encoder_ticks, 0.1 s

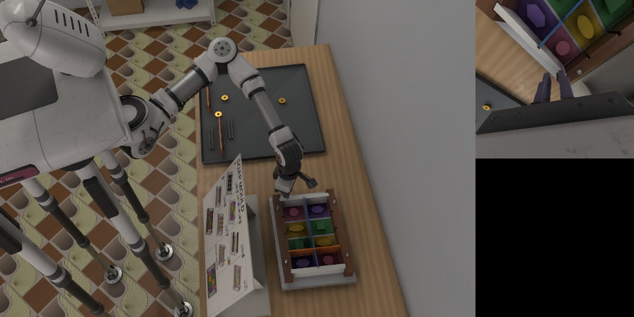R joints -25 105 106 114 83 70 -39, 636 -218 103, 1 0 -100, -73 -69 0, 17. Torso joints 683. Base. Camera 297 -845 1336, 16 55 -82, 93 -37 -7
1761,3239,3250,3346,2991,2843,1604,17,683,0,0,2048

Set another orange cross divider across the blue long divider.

1667,3249,3249,3401,2999,2838,1734,17,683,0,0,2048
